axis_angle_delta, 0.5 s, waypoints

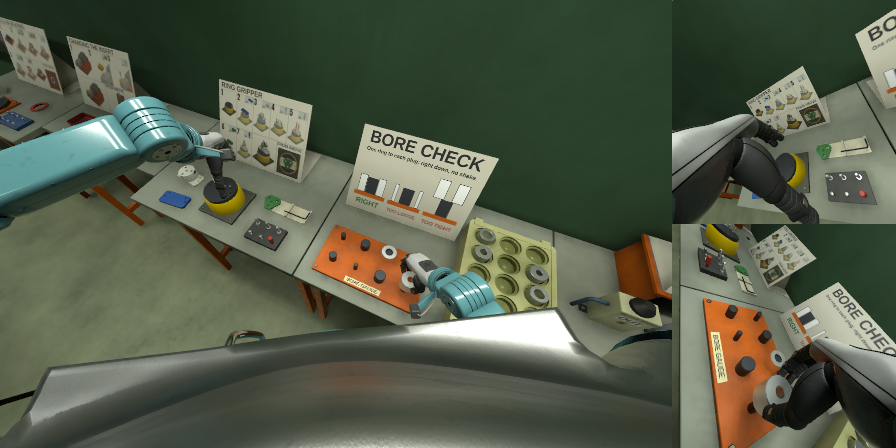R 282 -232 987, 0 0 -100, 100 9 0, 42, tips 15 17 124, 21 74 125, 4 75 125. L 509 205 1208, 0 0 -100, -100 0 0, 96, tips 15 12 123, 21 -106 124, 4 -106 125. Base. Camera 83 -8 1622, 53 -6 -85, -11 -99 0

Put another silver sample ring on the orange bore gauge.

right position: 6.5 9.6 -1.2; rotation: 0.01 -0.01 1.00 20.4; gripper: 2.7; thumb: 0.5 4.0 -1.4; index: -0.1 -2.6 -0.8; middle: 0.1 -1.5 -0.4
left position: 0.0 0.0 0.0; rotation: -0.99 -0.02 -0.16 0.1
base: 0.0 0.0 0.0
